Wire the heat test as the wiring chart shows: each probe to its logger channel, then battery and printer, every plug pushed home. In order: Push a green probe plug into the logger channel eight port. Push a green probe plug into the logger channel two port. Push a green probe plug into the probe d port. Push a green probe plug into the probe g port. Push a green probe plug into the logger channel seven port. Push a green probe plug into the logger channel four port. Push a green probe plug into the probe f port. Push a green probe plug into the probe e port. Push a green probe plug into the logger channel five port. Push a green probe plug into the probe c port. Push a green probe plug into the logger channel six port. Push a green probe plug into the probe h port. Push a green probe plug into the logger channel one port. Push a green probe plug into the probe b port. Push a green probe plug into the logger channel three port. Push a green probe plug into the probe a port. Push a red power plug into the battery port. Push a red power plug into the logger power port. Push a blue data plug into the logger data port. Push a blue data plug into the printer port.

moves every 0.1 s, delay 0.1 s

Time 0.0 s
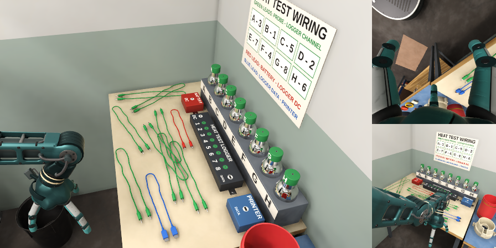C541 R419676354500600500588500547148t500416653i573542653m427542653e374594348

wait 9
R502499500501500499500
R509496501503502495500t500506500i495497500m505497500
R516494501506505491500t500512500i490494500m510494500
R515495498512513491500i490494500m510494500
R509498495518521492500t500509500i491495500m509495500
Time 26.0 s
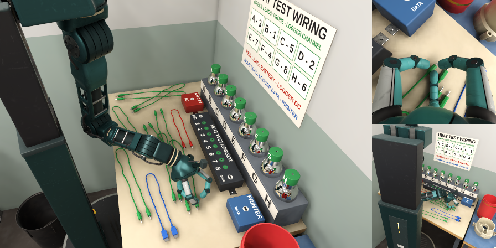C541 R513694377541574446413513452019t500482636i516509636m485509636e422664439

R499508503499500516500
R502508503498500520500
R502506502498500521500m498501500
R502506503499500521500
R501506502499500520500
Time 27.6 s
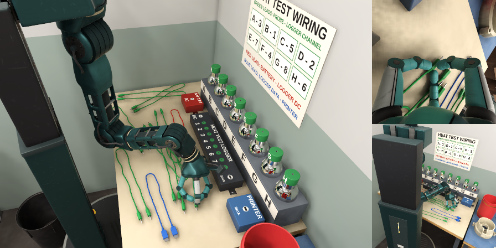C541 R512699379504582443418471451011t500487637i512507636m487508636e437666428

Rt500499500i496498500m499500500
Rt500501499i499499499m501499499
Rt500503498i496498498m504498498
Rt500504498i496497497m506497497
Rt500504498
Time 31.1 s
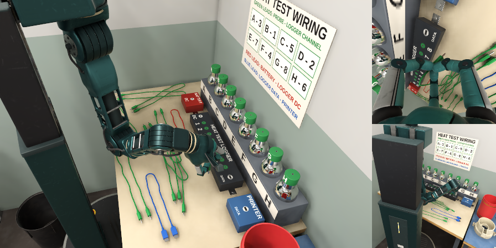C541 R525670401537581545408539506001t500490637i505503634m491505637e448664417

R521498517530506494500t500516487i484491485m519489481
R526506516524505496500t500517486i483490484m521488480
R528514513517504498500t500519484i481489481m523487477
R524520510509502500500t500521482i479488478m524486474
R517521507503501500500t500522481i478487477m525485472
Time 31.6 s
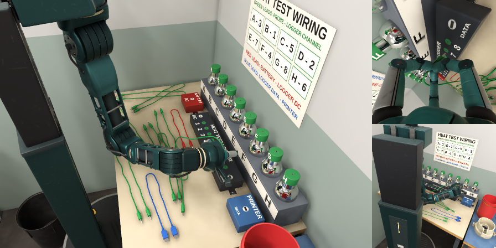C541 R538675409544560567411537525000t500490637i505503634m491505637e449664417

R508513503501501500500
R502505501t500521482i479488478m524486474
Rt500519484i481489481m523487477
Rt500517487i484491485m520488481
hold
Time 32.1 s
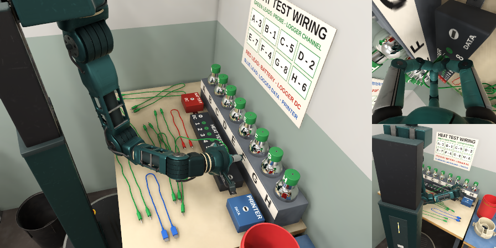C541 R539678410544560567411537526000t500490638i505503635m491505638e449664418

R499502499t500517486
R498505498
R498506499
R500506499
R500508500
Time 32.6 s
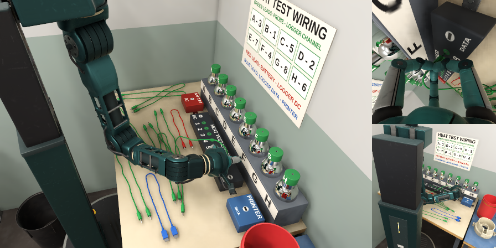C541 R539680410544560567411537526000t500490638i505503635m491505638e448664418

R500509500
Rt500518485i482490483m521488479
Rt500520483i480489480m523487475
Rt500522481i479488477m525485472
Rt500522480i478487476m526485471
R500503501499500501500
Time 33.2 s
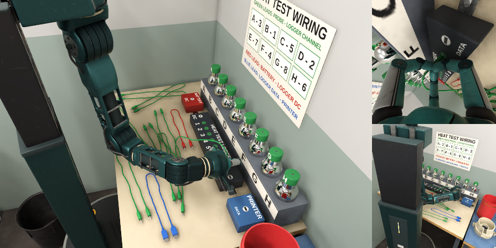C541 R539682409545560567411537526000t500490638i504503635m491505638e448664418

R500506501497500502500
R500509500494500504500
R500513500494500505500
R500515500495500505500
R500512500
